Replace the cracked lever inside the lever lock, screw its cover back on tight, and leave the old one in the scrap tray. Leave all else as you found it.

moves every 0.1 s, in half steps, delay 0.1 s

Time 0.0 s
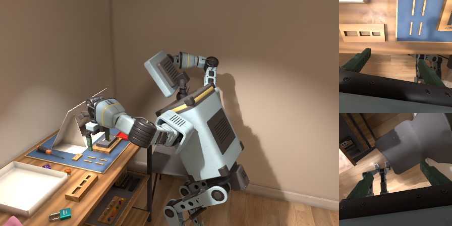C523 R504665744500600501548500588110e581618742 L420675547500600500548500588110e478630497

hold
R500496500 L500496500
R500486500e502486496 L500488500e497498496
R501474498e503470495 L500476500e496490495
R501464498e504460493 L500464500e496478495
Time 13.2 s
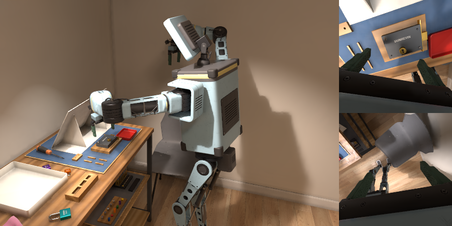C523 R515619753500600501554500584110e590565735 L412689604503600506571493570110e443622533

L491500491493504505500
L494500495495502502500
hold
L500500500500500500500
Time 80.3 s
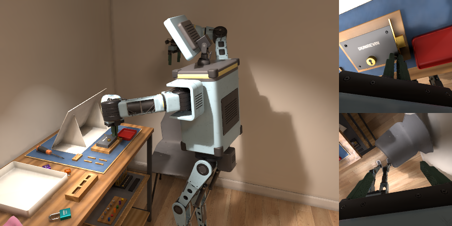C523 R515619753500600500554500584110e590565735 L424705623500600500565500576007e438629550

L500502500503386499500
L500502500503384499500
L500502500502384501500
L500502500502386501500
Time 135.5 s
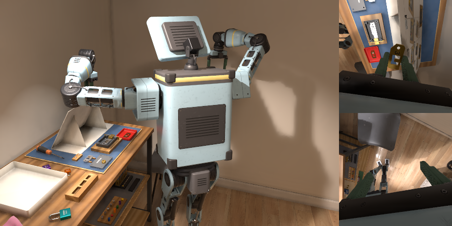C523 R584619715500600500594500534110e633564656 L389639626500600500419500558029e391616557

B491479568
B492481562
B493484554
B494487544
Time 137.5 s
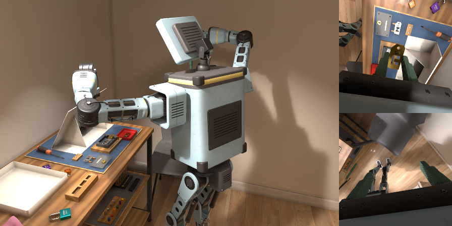C523 R555619725500600501578500562110e620564684 L401649585500600499404500529029e421617516

L531582558
L530584556
L529588553
L525590549
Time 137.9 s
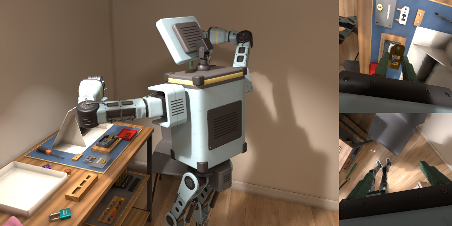C523 R555619725500600501578500562110e620564684 L408668598500600499404500529029e419623523

L521592542e495526531
L518596536e496526529
L516594531
L511584522
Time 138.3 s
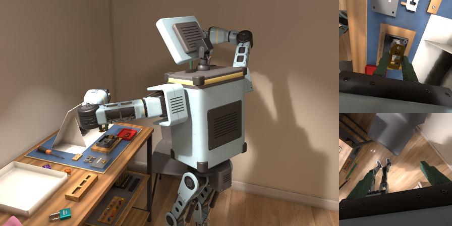C523 R555619725500600501578500562110e620564684 L412689607500600499404500529029e417629531

L506564514
L505550507503500499500
L502540501
L500522500
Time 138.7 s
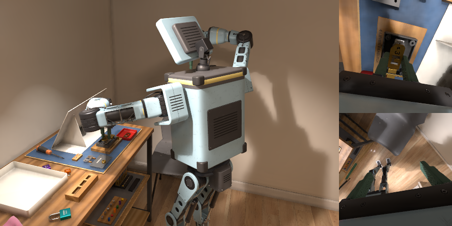C523 R555619725500600501578500562110e620564684 L414703610500600500404500528029e418635535

hold
hold
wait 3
L497504501
L496506503
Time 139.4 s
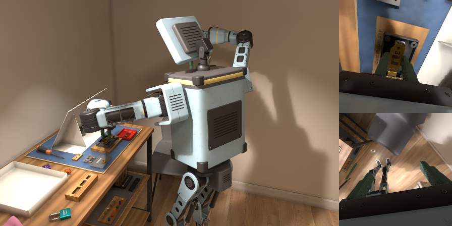C523 R555619725500600501578500562110e620565684 L414705610500600500404500528029e418636535

L497508501
L497510501
L500510500
L500510500
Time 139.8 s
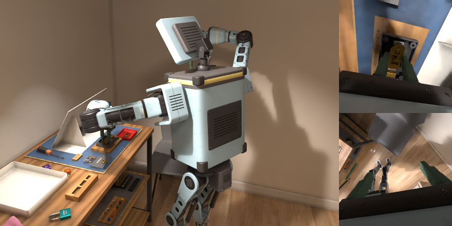C523 R555619725500600501578500562110e620565684 L413707610500600500404500528029e418637535

L500510500
L500510500
hold
L500500500
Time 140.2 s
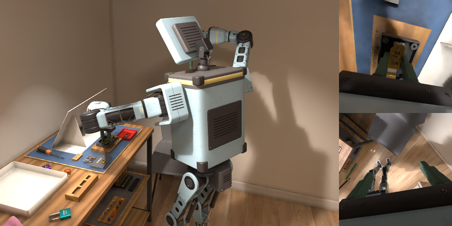C523 R555619725500600501578500562110e620564684 L413709610500600500404500528029e418637536

hold
hold
hold
hold
hold
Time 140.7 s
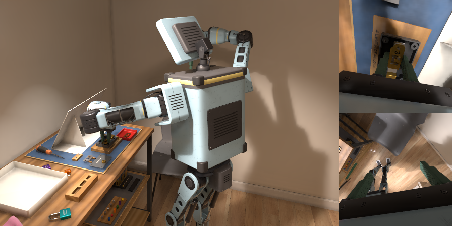C523 R555619725500600501578500562110e620565684 L413709610500600500404500528029e418637536

L500500500499500502511
hold
hold
hold
L500496500
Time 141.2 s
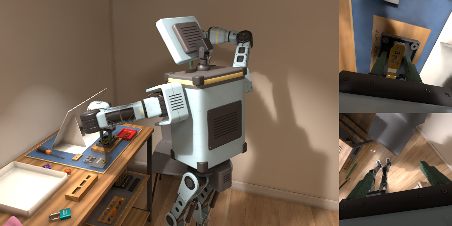C523 R555619725500600501578500562110e620565684 L413709610499600500404500528040e418637536

L500482500
L499472497
L496470491
L489474478500498500505
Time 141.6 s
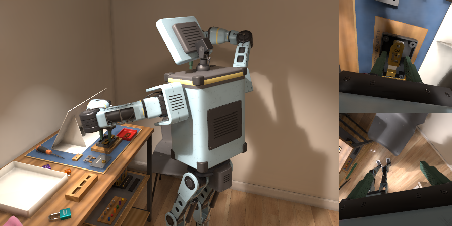C523 R555619725500600501578500562110e620565684 L413704610499600500404499528040e418636535

L479480453
L468486430
L461492413
L459500409499500497500
